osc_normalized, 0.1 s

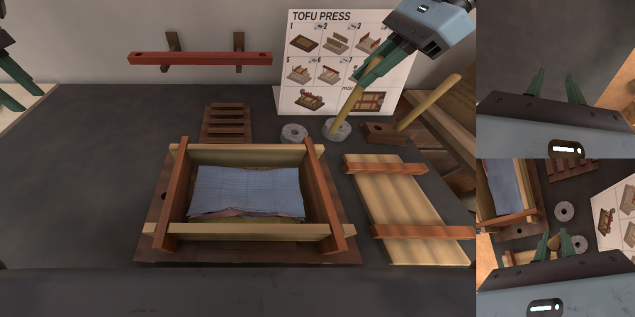R 559 -259 225, -1 44 -90, 100 -1 -1, 19. L 509 416 213, -1 -1 -100, -100 2 1, 40. Base. Head 0 55. Camera 228 0 405, 57 0 -82, 0 -100 0

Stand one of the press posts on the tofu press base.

[-0.004, 0.122, -0.003, -0.003, -0.001, -0.019, 1.00, 0.000, 0.000, 0.000, 0.000, 0.000, 0.000, 0.26, 0.000, 0.000, 0.000, 0.000, 0.000]
